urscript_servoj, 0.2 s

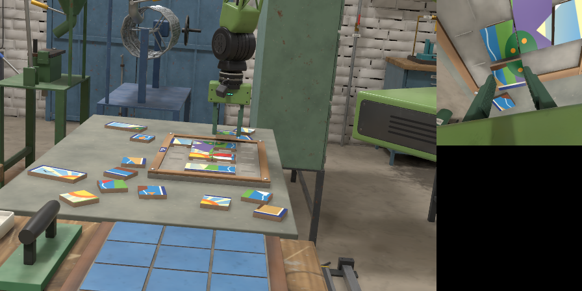R joints 3 56 112 -1 12 -141, 799 -37 28, 0 0 -100, 66 75 0, 54. Torso joints 816. Base. Camera -442 1034 391, 74 -63 -24, -63 -77 8
servoj([0.0492, 0.9798, 1.9520, -0.0122, 0.2088, -2.4606])
rq_move(123)
set_torso([0.816])
set_base([0.000, 0.000, 0.0000])

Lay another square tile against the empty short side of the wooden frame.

servoj([0.0493, 0.9860, 1.9498, -0.0121, 0.2054, -2.4591])
rq_move(150)
